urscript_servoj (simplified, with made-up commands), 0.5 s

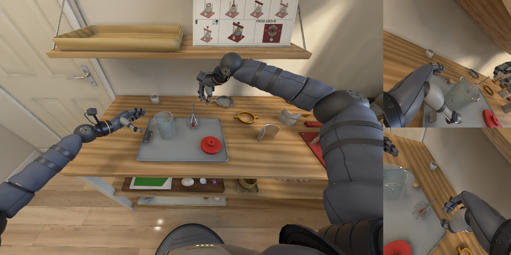R joints 91 41 -83 90 -108 66 -148, 640 -154 194, 0 0 -100, 94 35 0, 19, tips 15 30 124, 23 64 126, 6 63 125, -10 40 66, -21 39 59. L joints 42 51 -48 89 116 -28 21, 615 157 125, 1 -94 -34, -100 -1 0, 96, tips 15 22 117, 21 -115 118, 4 -117 120, -13 -117 115, -29 -113 96. Torso joints 700. Camera 129 -12 552, 68 -10 -72, -15 -99 0
right: servoj([1.5836, 0.7084, -1.4421, 1.5739, -1.8899, 1.1487, -2.5778])
right: rq_move(206)
right: set_thumb([0.015, 0.030, 0.124])
right: set_index([0.023, 0.064, 0.126])
right: set_middle([0.006, 0.063, 0.125])
right: set_ring([-0.010, 0.040, 0.066])
right: set_little([-0.021, 0.039, 0.059])
left: servoj([0.7267, 0.8883, -0.8387, 1.5592, 2.0168, -0.4956, 0.3626])
left: rq_move(0)
left: set_thumb([0.015, 0.022, 0.117])
left: set_index([0.021, -0.115, 0.118])
left: set_middle([0.004, -0.117, 0.120])
left: set_ring([-0.013, -0.117, 0.115])
left: set_little([-0.029, -0.113, 0.096])
set_torso([0.700])

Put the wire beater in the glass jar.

right: servoj([1.5949, 0.5653, -1.4502, 1.4841, -1.9212, 1.1645, -2.5223])
right: rq_move(205)
right: set_thumb([0.015, 0.029, 0.125])
right: set_middle([0.006, 0.063, 0.126])
right: set_ring([-0.010, 0.041, 0.066])
left: servoj([0.7290, 0.8887, -0.8415, 1.5608, 2.0135, -0.4942, 0.3668])
left: set_thumb([0.015, 0.023, 0.118])
left: set_middle([0.004, -0.117, 0.119])
